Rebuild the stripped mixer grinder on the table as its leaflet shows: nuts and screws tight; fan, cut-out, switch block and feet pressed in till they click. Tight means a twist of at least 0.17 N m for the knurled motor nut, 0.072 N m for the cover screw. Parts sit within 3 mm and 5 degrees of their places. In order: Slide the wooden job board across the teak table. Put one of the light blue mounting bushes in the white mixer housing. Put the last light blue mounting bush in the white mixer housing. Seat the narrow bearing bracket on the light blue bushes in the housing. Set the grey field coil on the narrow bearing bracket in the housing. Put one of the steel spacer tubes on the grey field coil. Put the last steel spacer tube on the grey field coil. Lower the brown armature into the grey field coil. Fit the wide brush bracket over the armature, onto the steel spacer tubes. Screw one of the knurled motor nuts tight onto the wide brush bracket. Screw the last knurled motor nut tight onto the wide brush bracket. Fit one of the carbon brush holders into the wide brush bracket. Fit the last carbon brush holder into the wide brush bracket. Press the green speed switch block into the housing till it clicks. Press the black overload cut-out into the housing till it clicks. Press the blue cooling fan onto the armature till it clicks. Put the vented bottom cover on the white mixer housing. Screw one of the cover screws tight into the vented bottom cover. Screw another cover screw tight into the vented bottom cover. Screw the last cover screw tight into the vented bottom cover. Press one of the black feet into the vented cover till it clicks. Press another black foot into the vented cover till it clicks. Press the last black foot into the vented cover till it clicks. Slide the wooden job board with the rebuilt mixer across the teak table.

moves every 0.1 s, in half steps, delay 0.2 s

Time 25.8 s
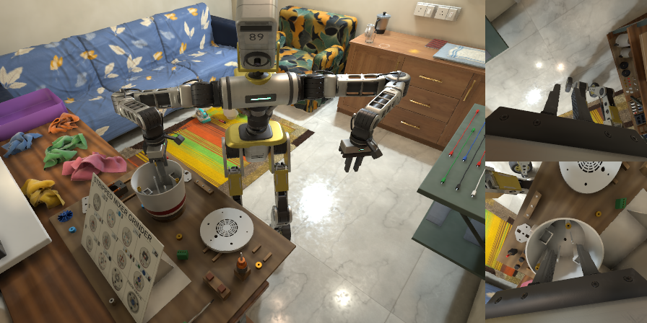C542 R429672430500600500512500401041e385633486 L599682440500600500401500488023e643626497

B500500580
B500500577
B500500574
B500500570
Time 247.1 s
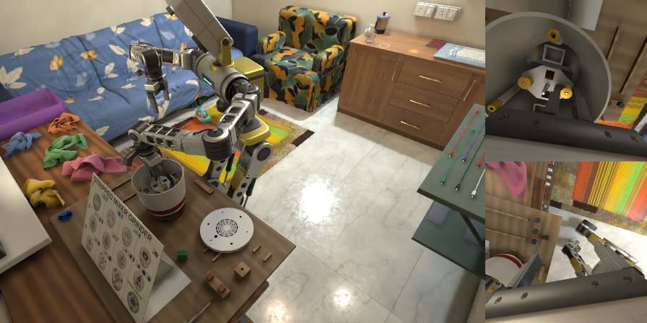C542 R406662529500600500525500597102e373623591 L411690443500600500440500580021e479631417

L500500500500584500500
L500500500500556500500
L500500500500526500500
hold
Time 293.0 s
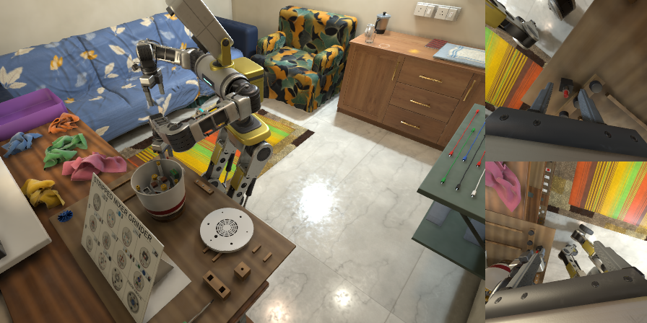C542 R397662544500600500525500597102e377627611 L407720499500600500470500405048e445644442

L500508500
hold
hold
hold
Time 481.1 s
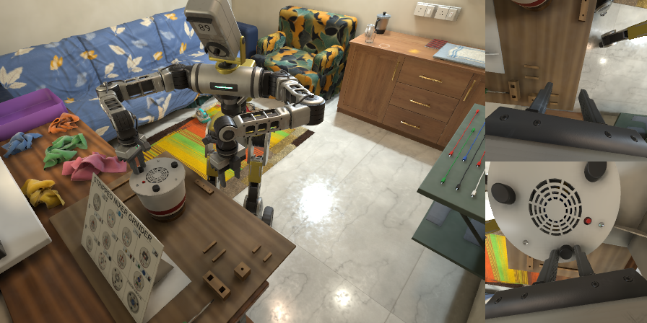C542 R399678442499600499466499406031e364632505 L487673418500600500576499566050e554621445

R587476496500470500500 L602498503
R601472496500464500500 L602498503
R610470495500460500500 L602498503
R608470494502462499500e556472444 L600498504499500498500
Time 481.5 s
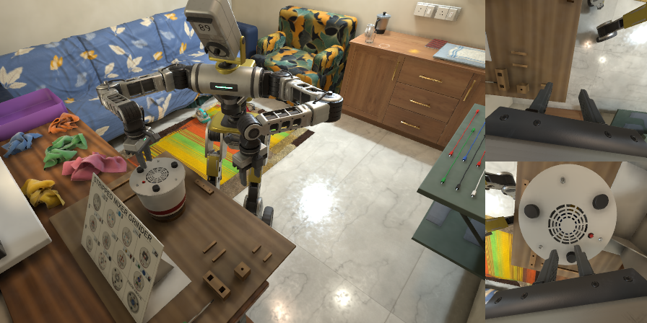C542 R414669441500600498483498402031e371629496 L509672419500600500576500566050e575623453

R594474496502468499500e555470453 L587498503
R577478498500472500500e547466466 L570498503500500500500
R557486498500480500500e536474475 L550498502
R537490497500486500500e524482486 L536500502
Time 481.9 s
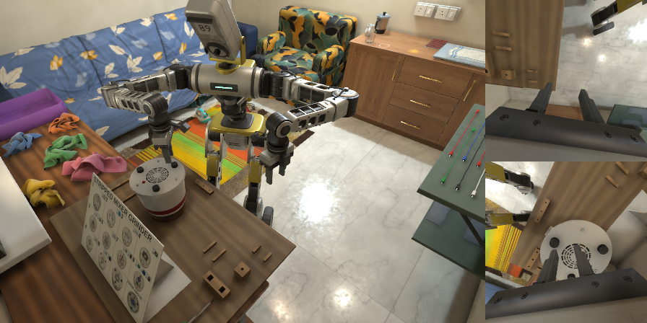C542 R433664440500600499507499400031e380624487 L527672419500600499575500566050e585624461

R518496498 L518500502
L504500499
hold
hold
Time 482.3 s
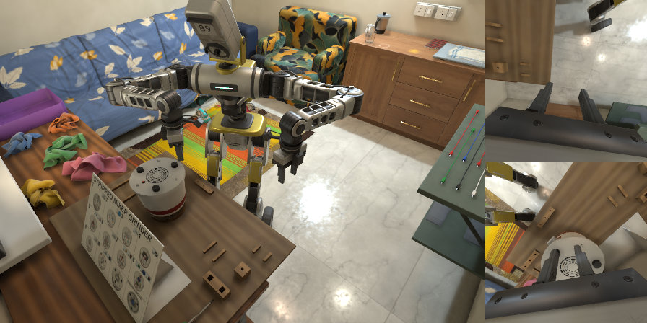C542 R442661440499600499518499402031e386620483 L535672420500600500576500565050e590626465

B500500499
B500500492
B500500480
B500500465
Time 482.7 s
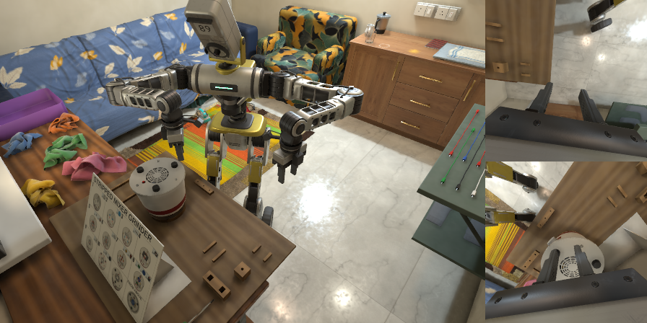C542 R442661440500600499517499402031e385620484 L535672420500600500576500565050e590626464

R498500501 L497500499 B500500451
B500500440
R498500501 B500500433
B500500428
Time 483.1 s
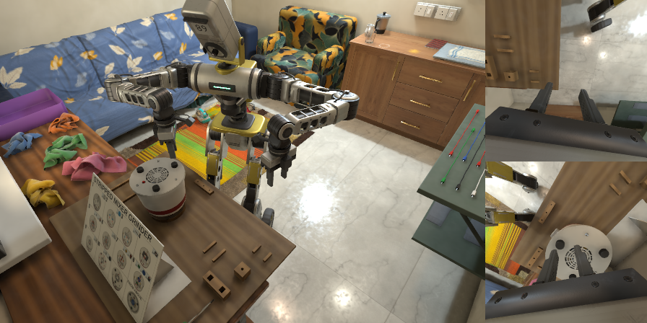C542 R433661444500600499508499400031e381620493 L523672415500600500581500558050e582626456

L498500501 B500500426
B500500428
B500500433
B500500441
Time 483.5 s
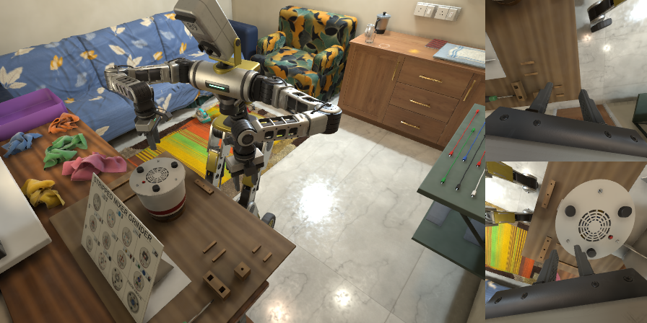C542 R413661458500600499487499401031e373620516 L495672410500600500592500540050e562626437

L502500499 B500500451
B500500464
B500500478
R502500499 L503500501
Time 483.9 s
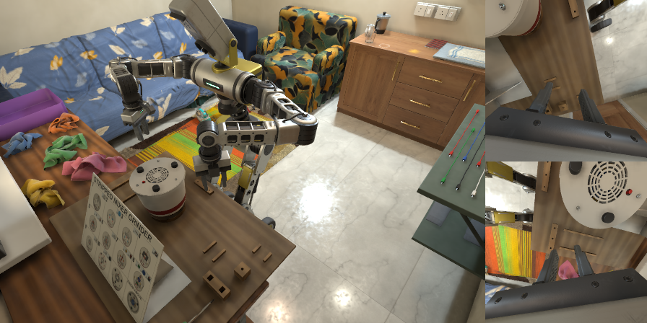C542 R399661472499600499470499405031e370620537 L472672411500600500597500523050e542626425

L504500499
R502500499
hold
hold
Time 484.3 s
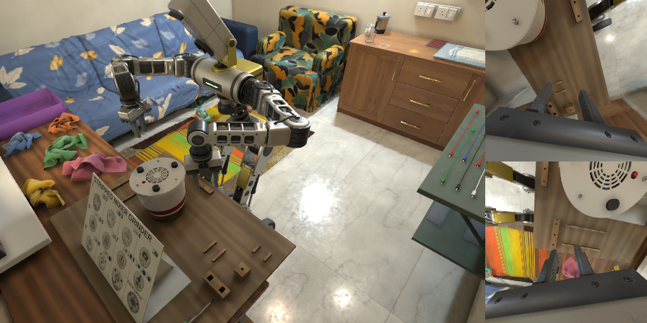C542 R397661475499600499466499406031e370620541 L467672411500600500598500519050e538626423

R500522500498486504500 L514516493496510501497
R499548498498472508497 L531532481492520503493
R496574498497458514500 L548550472489530502500
R496588498497448517500 L558560465488536503495
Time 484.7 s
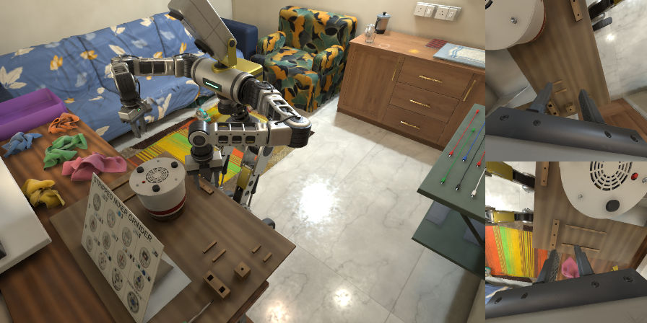C542 R397663475498600499469498405031e370621541 L468673411500600499599501516049e539626423

R496596498495442518500 L562566463486540505500
R496596498495442518497 L562566463485540506496
R496598498495442518500 L563568464483540504500
R496598498496442519500 L563566464485540503496
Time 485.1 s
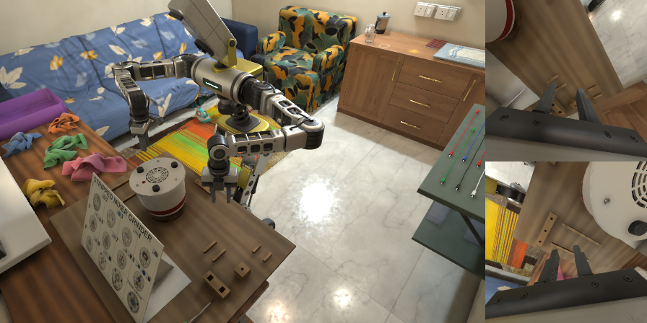C542 R396683475487599493511494401025e368631542 L481687403495599489599504487034e555633430

R498596497496442519500 L563566464485540503500
R498592494495444518500 L562564463485540506495
R499582496496452515500e499526506 L560566464485540506500
R499568498498462511497 L558564465485540503500
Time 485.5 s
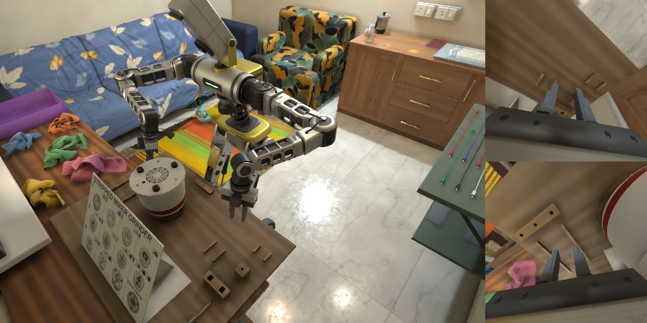C542 R395702474479596484548496412025e368638543 L493699396489598482592504462030e564635436

R499548498497476507497 L553556471487534502500
R500534500499488503500 L542546476489528502497
R500518500 L526536485492518503500
L513528494497508502500
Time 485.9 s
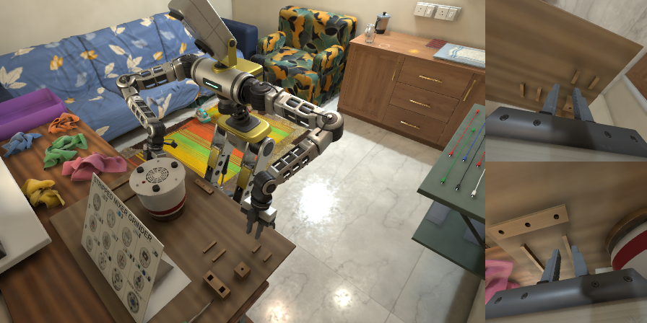C542 R395717473476594476571500430022e368643543 L505713389480595476578501437025e570635442

L504516499
hold
hold
hold
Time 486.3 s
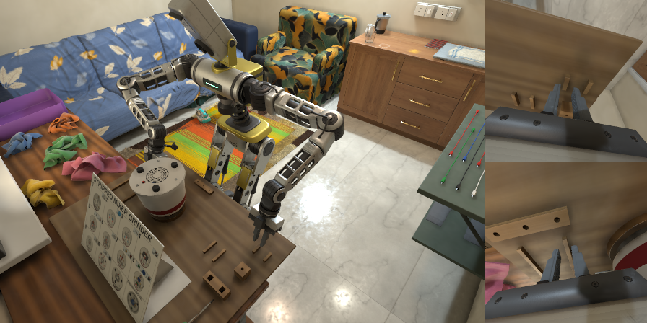C542 R395719473476594476572500431022e369644543 L509719387476594475572500431022e571635443

R500512500 L499512498
R500524500498500501500 L500526500500502500500
R500530500 L500532500
R500526500 L501528502
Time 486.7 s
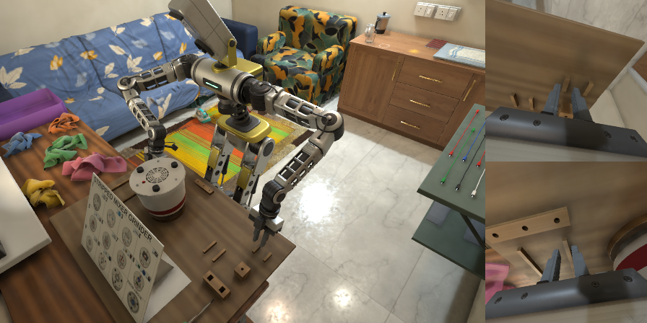C542 R395721473476594476572500431022e369645543 L509721387476594475572500431022e571635443

R501520502 L500520500
R500514500 L498512501
L500506500
L500502500
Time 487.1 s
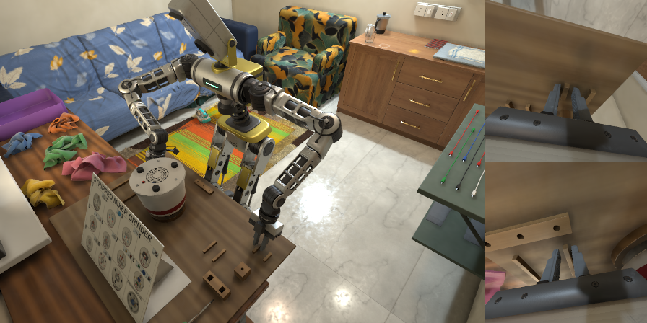C542 R395726473476594475572500431022e369648542 L509726387476594475572500430022e569636441

hold
R500500500500500500478 L500500500500500500477
hold
hold
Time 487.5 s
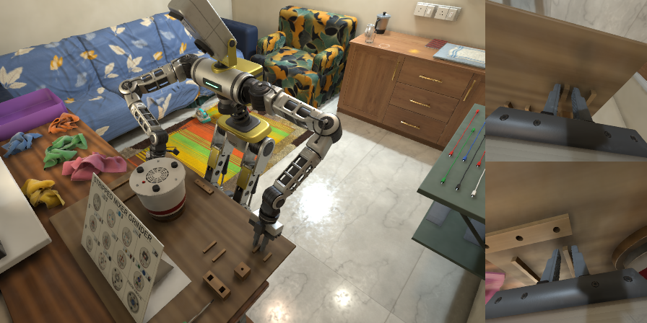C542 R395726473476594475572500431021e370649542 L509726387476594475572500430020e568636440

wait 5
R495500496 L497500495
R490500490 L492500488
R480500478 L481500476
R468500464 L471500464
R456500453 L458500453
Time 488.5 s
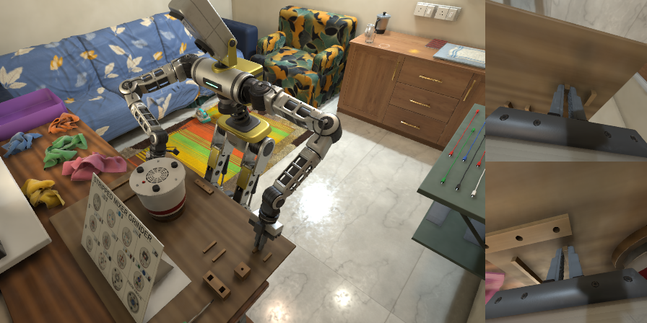C542 R395726473476594475572500431010e370649542 L509726387476594476572500431010e568637440

R453500452 L456500453
R451500454 L454500454e455506466
R450500452 L454500454e454502468
R450500452 L454500454
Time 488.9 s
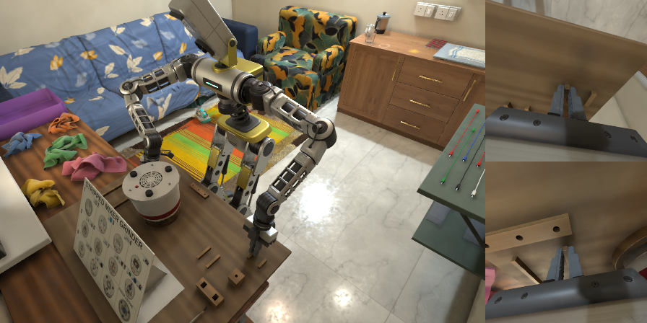C542 R390726467477594476572500431010e371649539 L503726380477594477572501431010e561638435

R450500452 L454500454
R448500453e513498477 L452500455
R449500455e513496477 L452500455
R449500455 L452500455
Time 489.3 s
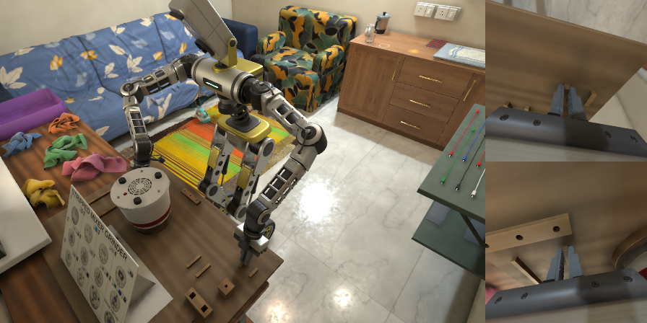C542 R382726458478595477572500431010e373649535 L495726372477595477572500431010e552639429

R449500455 L452500455
R449500455 L452500455
R451500456 L453500457
R457500462 L460500462
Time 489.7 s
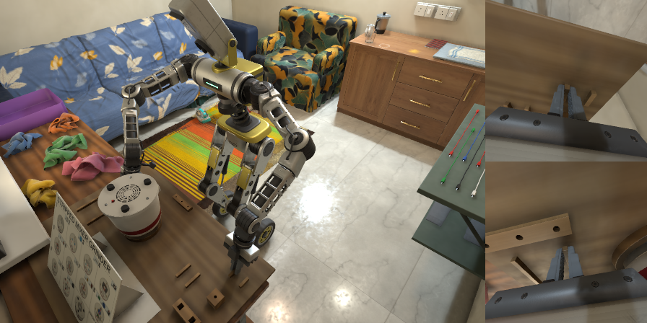C542 R374726450478595477572500431010e376649530 L487726364477595477572500431010e542641424

R463500467 L466500468
R470500474 L474500476
R476500480 L480500482
L485500489
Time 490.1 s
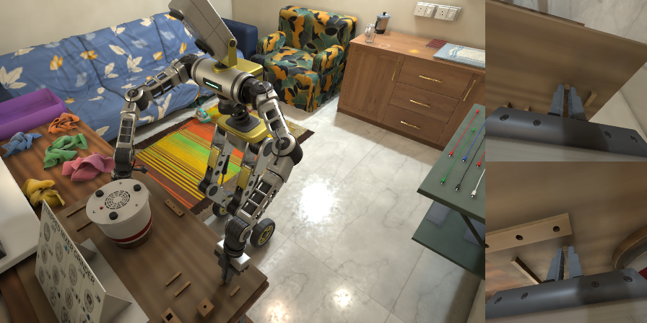C542 R367726444478595476572500431010e381651525 L480726357477595477572500431010e532644422

R486500490 L489500491
hold
hold
R499502498500500500500 L499502498500500500500
hold
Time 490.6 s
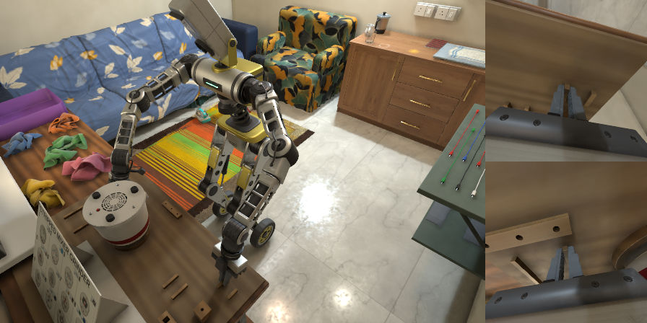C542 R366726442478595476572500431010e382652523 L479726356477595477572500431010e529645421

hold
hold
R500500500 L500500500
hold
